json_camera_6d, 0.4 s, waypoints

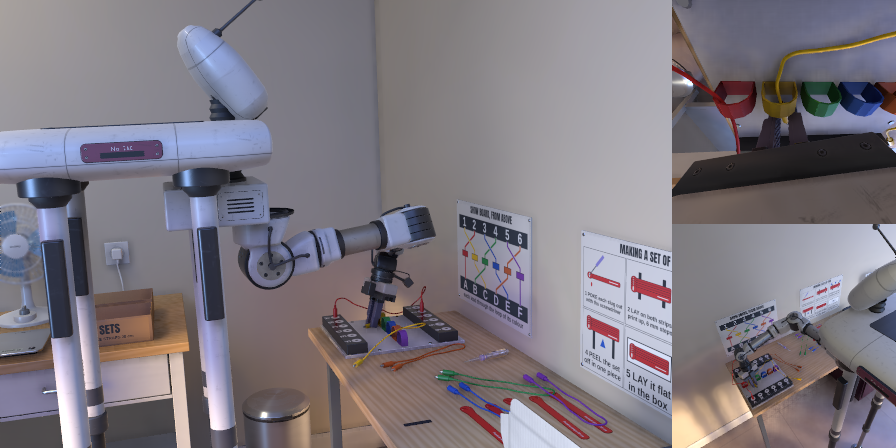R 103 281 1934, -22 98 1, 50 12 -86, 12. Base. Camera 608, -5 -99 -16
{"arm": {"position": [0.103, 0.281, 1.934], "rotation": [0.841, 0.182, 0.510, 0.496, 0.118, -0.860], "gripper": 0.012}, "base": [0.000, 0.000, 0.000]}

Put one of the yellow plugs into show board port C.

{"arm": {"position": [0.098, 0.277, 1.930], "rotation": [0.849, 0.140, 0.510, 0.497, 0.119, -0.860], "gripper": 0.000}, "base": [0.000, 0.000, 0.000]}
